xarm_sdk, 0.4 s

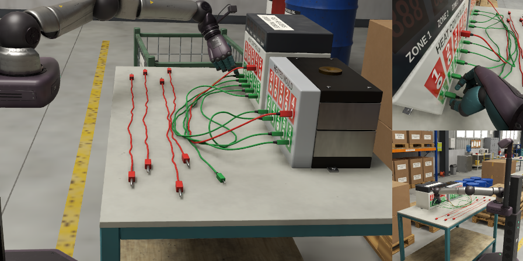R 729 297 71, 55 11 -83, -5 -98 -17, 12, tips 15 28 124, 15 66 125, 6 43 73, -10 41 65, -22 40 59. Base. Camera 357 -1601 574, 12 93 -36, 99 -11 5
arm.set_servo_cartesian([729.3, 296.9, 71.3, -168.4, -32.1, -9.4])
arm.set_gripper_position(106)
arm.move_thumb(14.5, 27.8, 124.1)
arm.move_index(15.3, 66.3, 125.3)
arm.move_middle(6.3, 43.3, 73.5)
arm.move_ring(-9.7, 40.8, 65.3)
arm.move_little(-21.7, 39.6, 58.9)
base.move(0.0, 0.0, 0.0)

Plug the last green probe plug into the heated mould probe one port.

arm.set_servo_cartesian([658.6, 272.7, 138.8, -176.0, -27.6, 1.6])
arm.set_gripper_position(105)
arm.move_thumb(15.1, 27.8, 123.8)
arm.move_index(14.6, 66.3, 124.8)
arm.move_middle(6.3, 43.5, 74.5)
arm.move_ring(-9.7, 39.8, 66.3)
arm.move_little(-21.4, 39.6, 59.1)
base.move(0.1, 0.1, 0.0)
